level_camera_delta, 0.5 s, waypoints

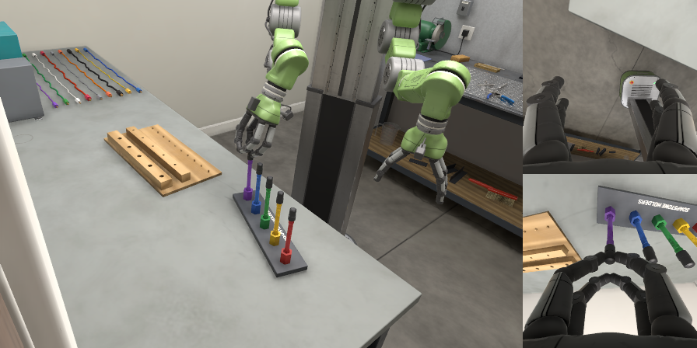R 0 490 876, -36 91 -22, 53 0 -85, 8, tips 18 -12 146, 18 12 146, -18 5 145, -18 -5 145. L 401 491 762, 0 100 0, -86 0 51, 126, tips 18 74 147, 18 -74 147, -18 -74 147, -18 74 147. Base. Camera 670, 4 54 84, 100 -8 0

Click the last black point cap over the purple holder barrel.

R500507500500500500492t500526485i500465479m500467477r500533477 L500500500 B500500500
